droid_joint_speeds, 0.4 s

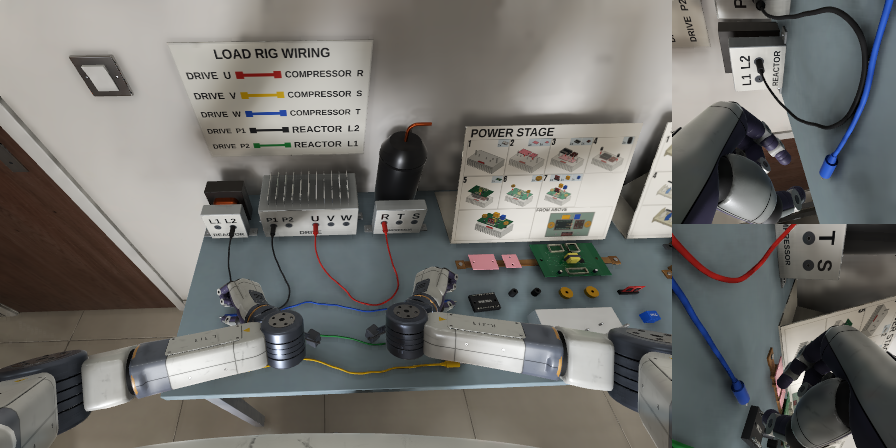R joints 33 37 -86 108 -19 -106 56, 436 -251 50, 10 -76 -64, 99 6 9, 12, tips 15 27 124, 15 66 125, 6 43 74, -10 41 66, -21 39 59. L joints 26 32 -79 108 -23 -115 54, 402 234 52, -1 77 -64, -99 -8 -8, 13, tips 15 -27 125, 15 -66 125, 7 -44 74, -10 -40 66, -21 -39 60. Torso joints 823. Base. Head 0 52. Camera 125 0 707, 61 0 -79, 0 -100 0

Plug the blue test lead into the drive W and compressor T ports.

[-0.08, -0.07, -0.03, -0.25, -0.08, 0.16, 0.10, 0.93, 0.001, 0.011, 0.000, 0.002, -0.013, 0.000, 0.000, 0.000, 0.000, 0.000, 0.000, 0.000, 0.000, 0.000, 0.000, -0.08, -0.06, -0.03, -0.25, -0.07, 0.19, 0.13, 0.94, -0.001, -0.017, 0.000, 0.000, 0.011, 0.000, 0.000, 0.000, 0.000, 0.000, 0.000, 0.000, 0.000, 0.000, 0.000, 0.000, 0.000, 0.000, 0.000, 0.00, 0.00]
